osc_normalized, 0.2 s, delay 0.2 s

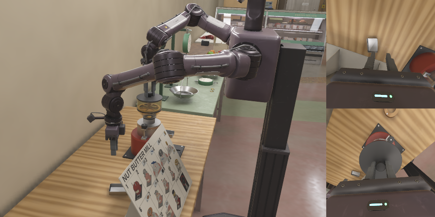R 494 -2 319, 0 0 -100, -71 -71 1, 26. L 542 319 173, 0 0 -100, 25 -97 0, 30. Base. Camera 98 1282 780, 23 -90 -37, -97 -26 3

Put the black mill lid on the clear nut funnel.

[0.000, 0.000, 0.000, 0.000, 0.000, 0.000, 0.12, 0.000, 0.000, 0.000, 0.000, 0.000, 0.000, 0.45, 0.000, 0.000, 0.000]
